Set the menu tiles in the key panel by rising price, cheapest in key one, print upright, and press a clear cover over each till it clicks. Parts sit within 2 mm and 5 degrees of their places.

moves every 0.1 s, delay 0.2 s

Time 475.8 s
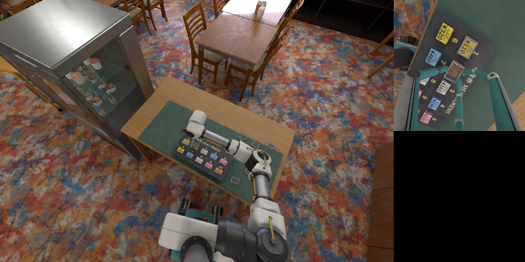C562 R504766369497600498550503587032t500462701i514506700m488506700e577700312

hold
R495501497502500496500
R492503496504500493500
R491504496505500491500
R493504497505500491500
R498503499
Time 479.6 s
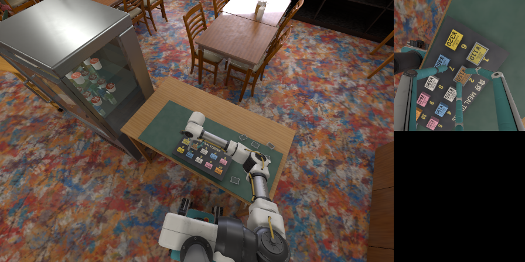C561 R500768364494599491550511586048t500458699i520512699m478512699e575703312

Ri504502502
Ri502502502
Ri500502502
Ri498502502
R498509497
R498500497
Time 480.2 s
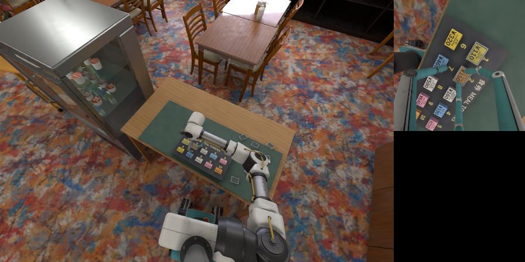C561 R499769365494599492550510586047t500458699i520511698m478511697e574702313

R499492497
R501485497
R509481492499499500500i503499500
R522481483i503499500
R536487472501498499500i502500500
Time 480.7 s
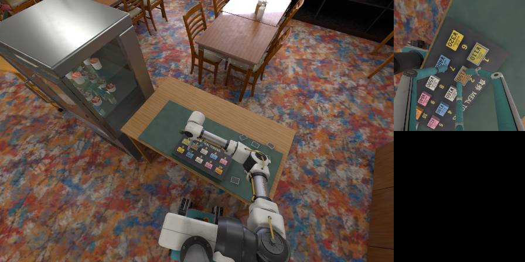C562 R500766362494599490550512586048t500458699i519513700m478513700e575701312

R548492464502497499500
R554495459502496499500e561504471
R556497456502495499500
R556498456502495498500
R556499455502494498500
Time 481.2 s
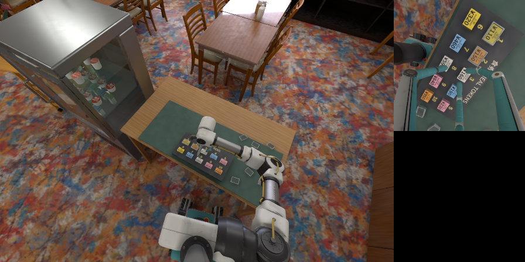C562 R519762349495600493546509588049t500458699i521512700m478513700e597703303

R556499456502494498500
R556499456502494498500
R556500456502495498500
R556500456502495498500
R554501457502495498500e550483443
